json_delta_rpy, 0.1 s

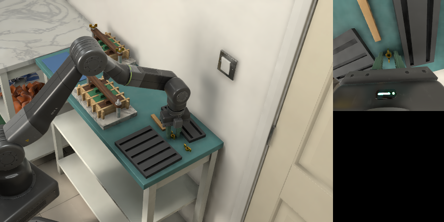R 586 -345 16, 0 0 -100, 82 -57 0, 30. Base. Camera -471 -981 1234, 63 40 -66, 59 -80 7

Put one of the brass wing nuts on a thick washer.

{"arm": {"position": {"x": 0.5, "y": 0.5, "z": -0.2}, "grip": 0.07}}
